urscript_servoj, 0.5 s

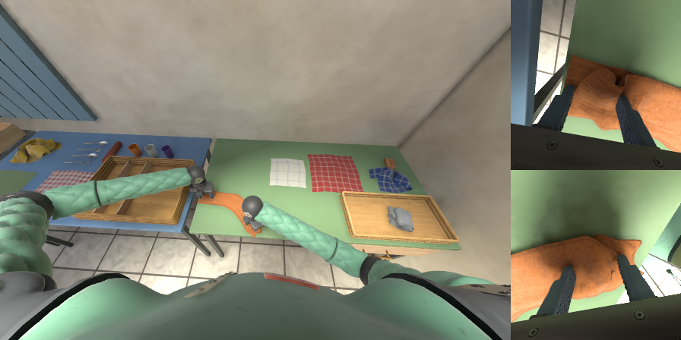R joints 13 23 -59 115 23 -100 121, 446 15 817, 1 0 -100, -85 -53 -1, 54. L joints 46 53 -84 106 55 -70 57, 603 279 818, 0 -1 -100, -2 -100 1, 54. Torso joints 916. Base. Head 0 52. Camera 136 3 1668, 61 0 -79, 0 -100 0
servoj([0.2270, 0.4068, -1.0333, 2.0012, 0.3958, -1.7379, 2.1188]) # right
rq_move(131) # right
servoj([0.7980, 0.9282, -1.4630, 1.8536, 0.9636, -1.2148, 0.9883]) # left
rq_move(130) # left
set_torso([0.916])
set_base([0.000, 0.000, 0.0000])
set_head([0.0000, 0.9073])

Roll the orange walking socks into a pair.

servoj([0.2496, 0.4019, -1.0127, 2.0817, 0.4281, -1.8355, 2.1407]) # right
servoj([0.8406, 0.9640, -1.4451, 1.9316, 1.0005, -1.2757, 1.0051]) # left
set_base([0.000, 0.000, 0.0001])
